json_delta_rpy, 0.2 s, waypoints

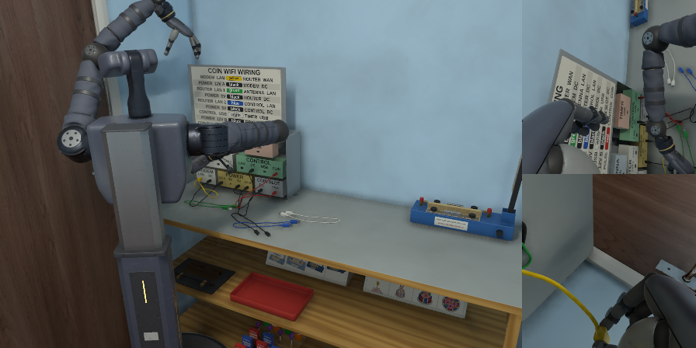R 559 -53 928, 72 58 -38, -69 67 -27, 3, tips 16 34 124, 17 59 126, 7 45 62, -10 43 56, -22 42 51. L 423 -93 1450, 15 16 -97, -13 98 15, 96, tips 15 12 123, 21 -106 124, 4 -106 125, -13 -107 122, -28 -104 102. Base. Camera -1350 -373 1599, 94 -1 -35, -2 -100 -3

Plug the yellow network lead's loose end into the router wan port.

{"right": {"position": {"x": 19.6, "y": 2.8, "z": 0.8}, "rotation": {"roll": 2.1, "pitch": 2.1, "yaw": -9.5}, "grip": 0.00, "thumb": {"thumb_x": 2.0, "thumb_y": 16.0, "thumb_z": -5.0}, "index": {"index_x": 2.0, "index_y": -17.0, "index_z": -6.0}, "middle": {"middle_x": 0.0, "middle_y": -0.2, "middle_z": 0.7}, "ring": {"ring_x": -0.1, "ring_y": -0.3, "ring_z": 0.1}, "little": {"little_x": 0.6, "little_y": -0.8, "little_z": 0.2}}, "left": {"position": {"x": -0.1, "y": 0.0, "z": 0.0}, "thumb": {"thumb_x": 0.0, "thumb_y": -0.1, "thumb_z": 0.0}, "index": {"index_x": 0.0, "index_y": 0.1, "index_z": 0.0}, "middle": {"middle_x": 0.0, "middle_y": 0.1, "middle_z": 0.0}}, "base": {"forward": 0.1, "left": 0.0, "turn_left": 0.0}}
